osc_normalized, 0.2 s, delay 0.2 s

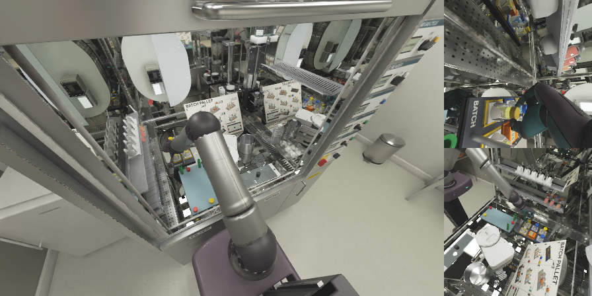R 729 127 84, 43 -34 -84, 64 77 1, 13, tips 14 27 124, 16 65 126, 7 45 63, -10 43 56, -22 42 51. Base. Camera 15 120 784, 63 -29 -72, -42 -91 0

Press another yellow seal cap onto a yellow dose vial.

[-0.013, 0.001, 0.091, 0.000, 0.000, 0.000, 0.37, 0.006, -0.049, 0.000, 0.000, 0.062, -0.001, 0.000, -0.007, 0.044, 0.002, -0.021, 0.024, 0.003, -0.016, 0.017, 0.000, 0.000, 0.000]
